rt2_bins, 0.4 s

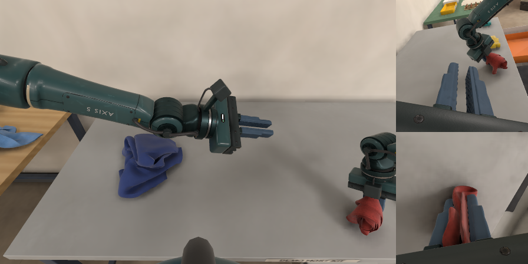R 375 -503 203, -38 -19 -91, -67 -62 41, 15. L 424 -143 474, 12 -97 -23, -91 -2 -42, 12. Base. Head 0 41. Camera 114 0 737, 75 0 -66, 0 -100 0

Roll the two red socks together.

0 129 127 133 132 125 127 92 128 128 128 128 128 128 228 128 128 128 128 128
